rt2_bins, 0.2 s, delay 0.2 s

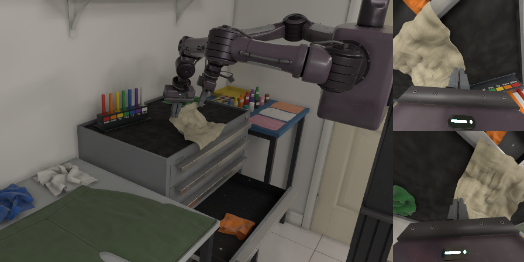R 664 -96 1054, 24 11 -97, -62 78 -7, 2. L 664 94 1054, 25 -11 -96, 62 78 7, 3. Base. Camera -101 1172 1545, 48 -79 -39, -84 -54 7

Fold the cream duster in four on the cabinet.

0 128 128 128 128 128 128 255 128 128 128 128 128 128 248 128 128 128
